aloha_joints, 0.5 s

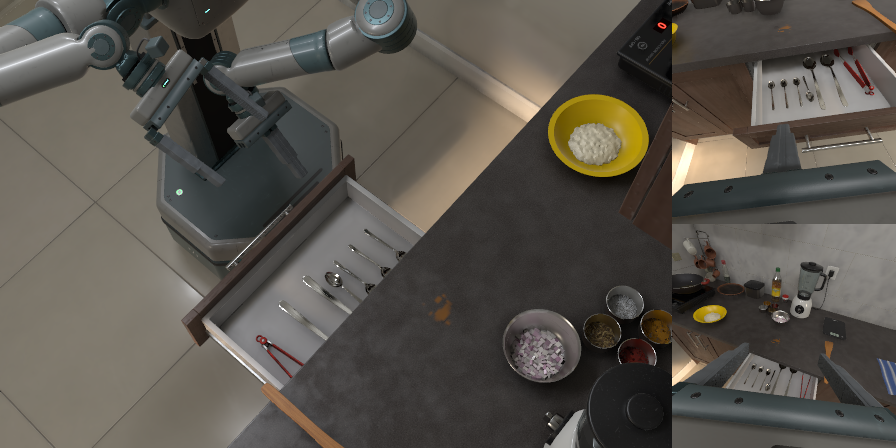R joints -3 108 35 143 -99 58 58, 504 -317 521, 80 20 -56, 25 -97 0, 128. L joints 85 -16 -113 119 -134 107 139, 431 -150 145, 69 0 -72, 0 -100 1, 0. Torso joints 686. Camera 1178 -721 1688, -35 30 -89, 74 67 -6
[1.483, -0.284, -1.967, 2.080, -2.342, 1.874, 2.418, 0.00, -0.049, 1.876, 0.612, 2.492, -1.724, 1.005, 1.011, 1.00, 0.686]

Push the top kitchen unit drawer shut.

[1.345, -0.285, -2.125, 2.027, -2.466, 1.827, 2.465, 0.00, -0.049, 1.879, 0.614, 2.490, -1.720, 1.005, 1.009, 1.00, 0.685]
